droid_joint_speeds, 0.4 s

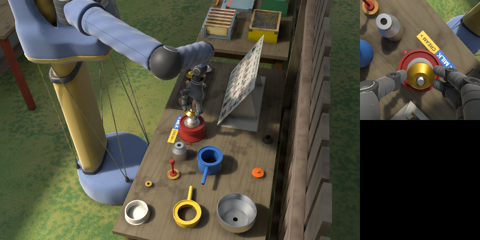R joints 90 42 -120 116 -71 -7 38, 574 -262 144, -15 -10 -98, -56 83 0, 52, tips 0 -38 177, 15 36 178, -15 37 178. Torso joints 880. Base. Camera 698 -1681 1507, -9 70 -71, 100 9 -4

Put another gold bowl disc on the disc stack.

[-0.03, 0.02, 0.00, 0.00, 0.03, -0.05, -0.02, 0.84, 0.000, 0.000, 0.000, 0.000, -0.003, 0.000, 0.000, -0.003, 0.000, 0.000, 0.000, 0.000, 0.000]
